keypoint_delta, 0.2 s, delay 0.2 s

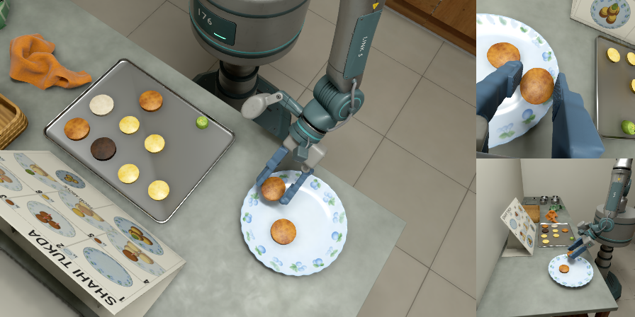R 130 856 321, -50 73 -47, -75 -10 65, 51. Camera 1745, 8 91 40, 100 -8 0

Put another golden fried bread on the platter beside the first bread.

R569515442510501498510501483
